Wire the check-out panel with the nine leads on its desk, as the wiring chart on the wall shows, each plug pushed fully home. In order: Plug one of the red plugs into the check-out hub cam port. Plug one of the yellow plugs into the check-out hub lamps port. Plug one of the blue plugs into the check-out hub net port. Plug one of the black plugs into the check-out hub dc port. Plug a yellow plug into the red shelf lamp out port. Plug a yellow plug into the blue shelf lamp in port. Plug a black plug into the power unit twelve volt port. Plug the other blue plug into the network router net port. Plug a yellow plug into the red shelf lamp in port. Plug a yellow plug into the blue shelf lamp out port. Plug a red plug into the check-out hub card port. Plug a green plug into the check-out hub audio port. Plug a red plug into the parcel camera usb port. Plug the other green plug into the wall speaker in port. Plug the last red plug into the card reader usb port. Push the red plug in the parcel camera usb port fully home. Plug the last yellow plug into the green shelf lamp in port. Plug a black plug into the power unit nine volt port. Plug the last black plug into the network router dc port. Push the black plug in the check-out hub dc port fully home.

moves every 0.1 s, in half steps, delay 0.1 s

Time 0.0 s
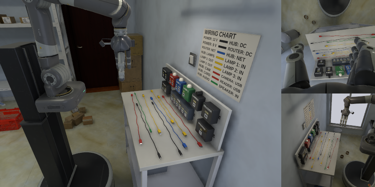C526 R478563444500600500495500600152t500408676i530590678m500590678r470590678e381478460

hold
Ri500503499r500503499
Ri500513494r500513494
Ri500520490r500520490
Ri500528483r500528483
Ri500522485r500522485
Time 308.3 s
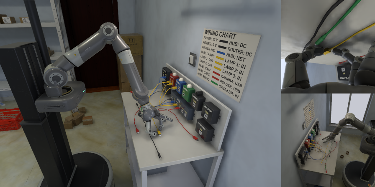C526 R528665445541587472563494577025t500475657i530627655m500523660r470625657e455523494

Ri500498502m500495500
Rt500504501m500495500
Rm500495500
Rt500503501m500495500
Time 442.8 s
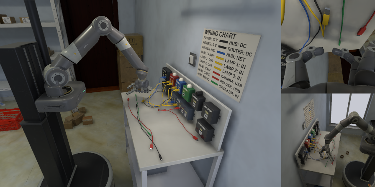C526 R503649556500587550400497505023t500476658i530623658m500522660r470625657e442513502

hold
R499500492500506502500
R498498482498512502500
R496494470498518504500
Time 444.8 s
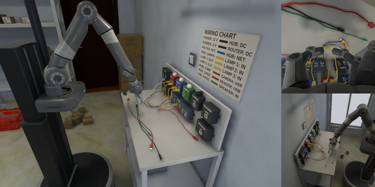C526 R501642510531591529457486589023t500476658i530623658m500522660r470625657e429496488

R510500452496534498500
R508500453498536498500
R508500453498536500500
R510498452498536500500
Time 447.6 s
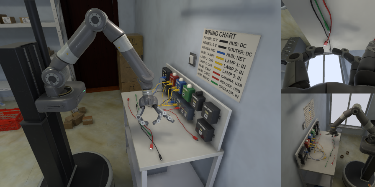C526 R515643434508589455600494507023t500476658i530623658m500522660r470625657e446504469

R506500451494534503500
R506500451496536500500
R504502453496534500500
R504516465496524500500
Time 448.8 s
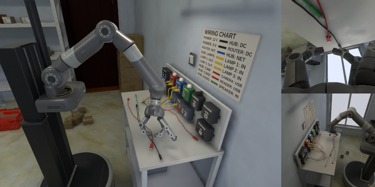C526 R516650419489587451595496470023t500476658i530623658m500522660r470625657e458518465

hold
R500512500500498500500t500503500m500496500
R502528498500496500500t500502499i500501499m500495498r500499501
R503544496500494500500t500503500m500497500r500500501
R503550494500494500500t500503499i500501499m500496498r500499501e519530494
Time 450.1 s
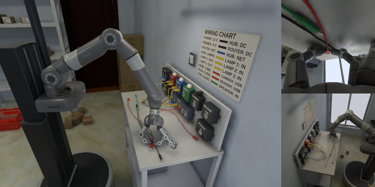C526 R517665418492587451597494474014t500479657i530626655m500517659r470624657e464527465

Ri500498502
Rm500503502
Rt500504501m500498501
Rm500497501
Rt500504501m500496501
Rt500504501m500496501
Rt500501500i500498502m500497499
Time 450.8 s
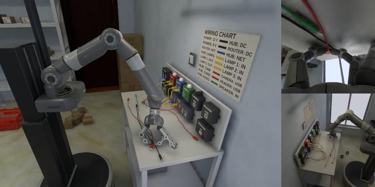C526 R517665418492587451597494475010t500482657i530626655m500516659r470625657e464527465

Rt500507496i500493506m500487493r500497503
Rt500513492m500479487r500493506
Rt500515492i500493506m500476486r500491508
R498508500t500514491i500493506r500492506
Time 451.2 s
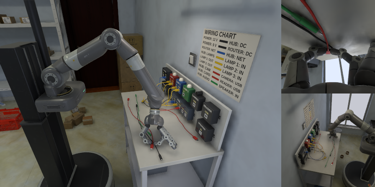C526 R517665418492587451597494475010t500483658i530625656m500516659r470623658e464527465

R498500500t500515491i500493506r500492506
R496490500i500493506r500493505
R496478500t500516490i500493506m500476485
R498466500i500492506
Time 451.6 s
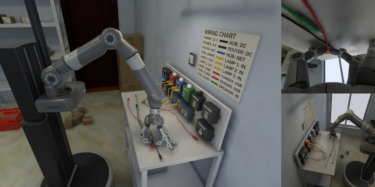C526 R517664418492587451597494475009t500483658i530622659m500515660r470608670e463526465

R500456500t500513492i500492506m500480488r500501500
R500452498t500509494i500492506m500485492r500499500
R500458498t500508495i500492505m500488494r500500499
R500470500i500492505r500498501
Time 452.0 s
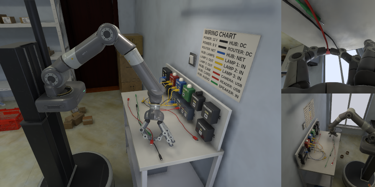C526 R517656418492587451597495475009t500483658i530614666m500515660r470606671e460520464

R500486500i500492505r500495503
Rt500508496i500492505r500494503
Ri500492504r500496502
hold
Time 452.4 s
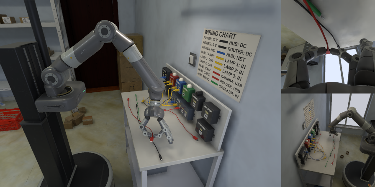C526 R517651418491587451597495475009t500483658i530603673m500515660r470601674e458517464

Ri500509494r500509495
Ri500514492r500514491
Ri500514492r500514491
Ri500513491r500513490
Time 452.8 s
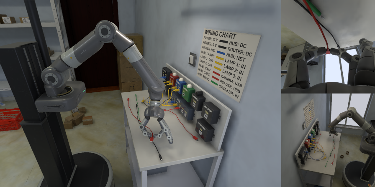C526 R517651418491587451597495475009t500483659i530606670m500515660r470607670e458518464

Rt500508495i500513490r500513490
Ri500512490r500511491
Ri500508493r500507494
hold
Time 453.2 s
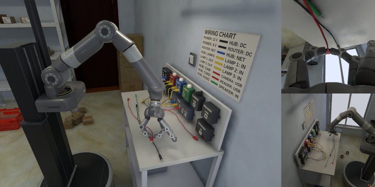C526 R517651418491587451597495475009t500483659i530622659m500515660r470624658e458518464

hold
hold
R505496505500496502500
R508494513500490502500
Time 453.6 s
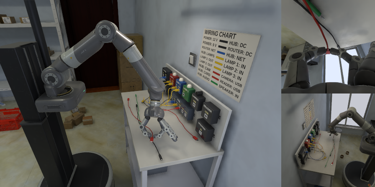C526 R517651418491586451597496475009t500483659i530626656m500515660r470624658e458518464

R511490523502482504500
R514486531503476506500
R519484538503470506500
R523482543503466506500
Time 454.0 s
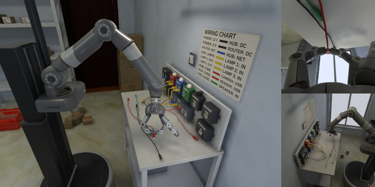C526 R520649423496587451600499490009t500483659i530626656m500515660r470624658e457516465

R523482543505466505500
R521486542505466505500
R519492540504466503500
R519496540506466501500
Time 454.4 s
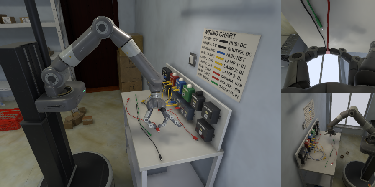C526 R525645433505588454599503517009t500483659i530626656m500515660r470624658e454513467

R519498538508466501500
R518498536508466501500
R518498536508466499500
R519500538508464499500
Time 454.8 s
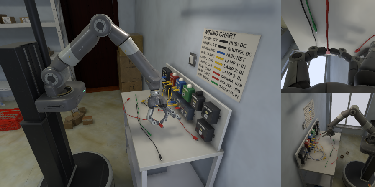C526 R530645442516591461591503542009t500483659i530626656m500515660r470624658e452510466

R518500536506464499500
R518500536506466501500
R518500536508466501500
R520498536508466499500
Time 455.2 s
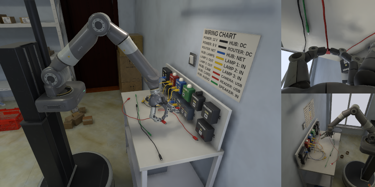C526 R534645450524593471576500565009t500483659i530626656m500515660r470624658e451508463

R518498536508466499500
R519500538508466501500
R518502536508466501500
R520502536508464501500
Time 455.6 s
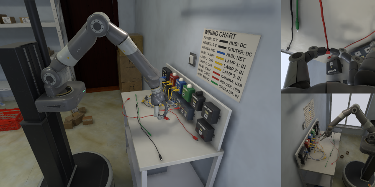C526 R538645459530594483556497583009t500483659i530626656m500515660r470624658e450508457

R520500536508464499500
R520500536508466499500
R518502536506466497500
R520506536505466493500
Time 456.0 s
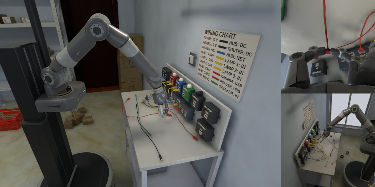C526 R543645467533594497532492594009t500483659i530626656m500515660r470624658e452511449

R521512538503468490500
R518516536500468486500
R519516538498468482500
R519518538498470482500
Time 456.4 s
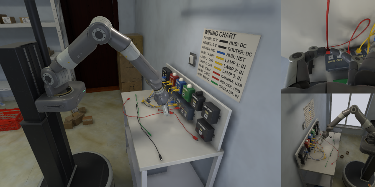C526 R548648475541591506506490599009t500483659i530626656m500515660r470624658e454514446

R520518536498470482500
R522518532500474484500
R531518526501482488500
R543518519499490494500
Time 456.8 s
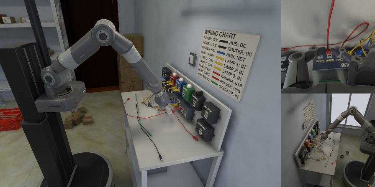C526 R553652483549586515484492598009t500483659i530626656m500515660r470624658e457517451

R538514512
R525508503
R513502505
R508500503
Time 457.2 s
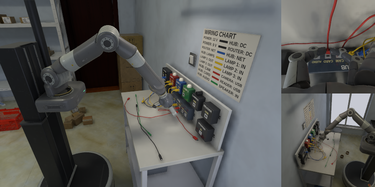C526 R560654486550585516481492598009t500483659i530626656m500515660r470624658e462524449

hold
hold
R500500500
hold
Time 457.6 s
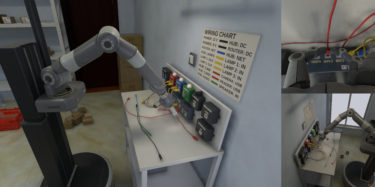C526 R561655486550585516481492598009t500483659i530626656m500515660r470624658e462525449

hold
hold
R510496501494498501500
R518494502490496503500
R519496504492498503500e508518487
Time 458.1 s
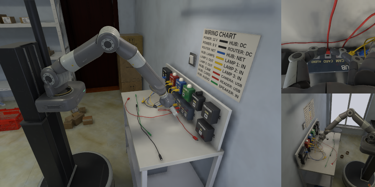C526 R561654486550586515481494598009t500483659i530626655m500515660r470624658e463525449

R516500500e507516489
R514502502e508514497
R515502504e506512501
R513502505e506512501
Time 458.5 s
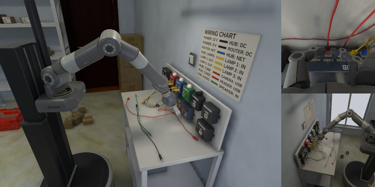C526 R565654486548587513480497598009t500483659i530626655m500515660r470624658e464529447

R510500503e504508502
Re502504502
hold
hold
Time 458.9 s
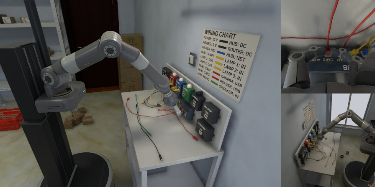C526 R567654487548587513480497598009t500483659i530626655m500515660r470624658e465531447

hold
R506500501503500490500
R506502499506500481500
R502508502506500483500
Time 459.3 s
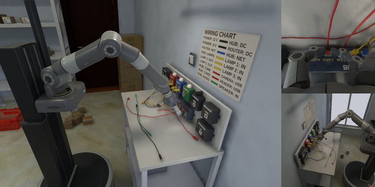C526 R567655487551585513480497598009t500483658i530626655m500515660r470624658e465529449

R502506502505500487500
R504500502503500488500
R504494502503500488500
R504494502502500486500e491506588
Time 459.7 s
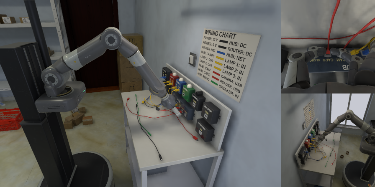C526 R567656487559579517479494598009t500483658i530626655m500515660r470624658e463525469

R506498499504500481500e491518594
R506500501505500475500
R508498501507500473500
R510498499505500473500
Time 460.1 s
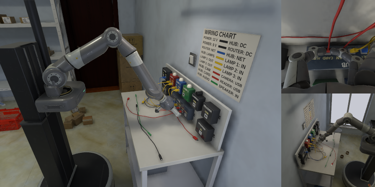C526 R567655487569569521478493597009t500483658i530626655m500515660r470624658e461528486

R512498501502500484500
R515500504r500504496
R517500504
R519500506
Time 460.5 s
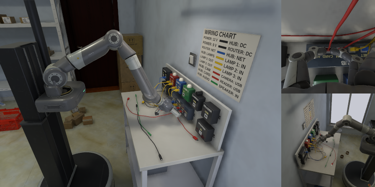C526 R568655487576561523477493597010t500483658i530626655m500516660r470624658e462532490

R521500506
R523500505500500498500
hold
hold
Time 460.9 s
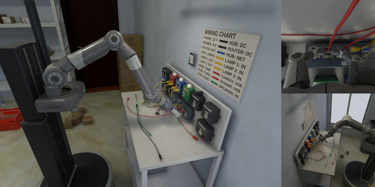C526 R569655488576560523476494597010t500483657i530626655m500516659r470625657e462533490

R508500501
R502500498
R500502496
R498502496
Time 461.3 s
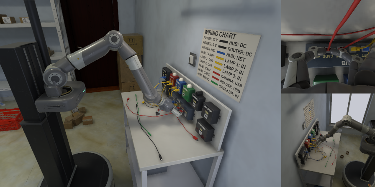C526 R569655488577560523476494597010t500483658i530626655m500516660r470625657e462532490

R498502496
hold
hold
Rt500496500i500498502m500503500r500500499
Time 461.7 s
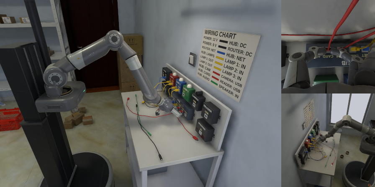C526 R569655487577560523476493597009t500483658i530626655m500516660r470625657e462532490

Rt500492500m500507500
Rt500490500i500497503m500508500r500501499
R500498500t500494500m500506500r500505496
R496490498t500498500m500501500r500505496
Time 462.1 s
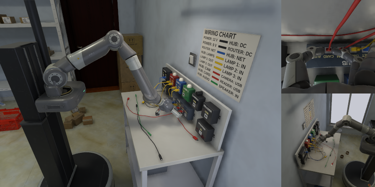C526 R568655487577560523477493597023t500476658i530625656m500522660r470622660e462532490

R490482497t500501500r500502498
R486476500499500506500
R486474500498498514500
R486476498494496521500i500501500r500503497
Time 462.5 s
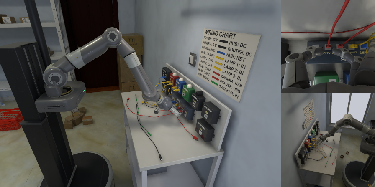C526 R566651487575563523476493597023t500476658i530624658m500522660r470623659e460528489

R486478498495496523500r500504496
R488480499496496521500e491462439
R490484499496498517500r500505495e495472440
R494486499497498512500r500506494e496480450
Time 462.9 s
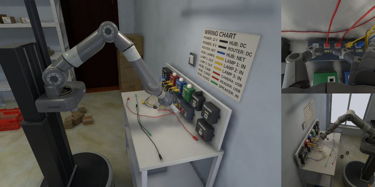C526 R563647486564574522475493597023t500476658i530624658m500522660r470623659e457520480

R492488503497496512500r500506493e497486456
R494488501497498512500r500506493
R496486498499498510500i500501499r500506493
R494486499499496510500r500506492e494492499
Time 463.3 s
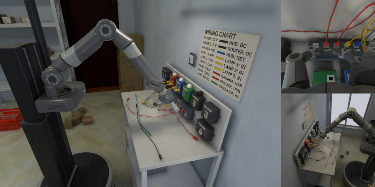C526 R562644486557579521474493596023t500476658i530624658m500522660r470624658e456516471

R490492499497498512500r500506492e494496517
R492496499497500510500r500506492e495498529
R496496498497500508500r500507491e496500531
Ri500502498r500508490
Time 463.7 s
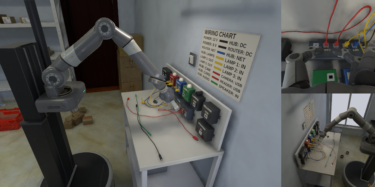C526 R560642486551583520473493596023t500476658i530623658m500522660r470625656e455515473

R498498498r500509489
R498498500500498502500r500509489
Rr500508489
R500500500500500500500r500507490
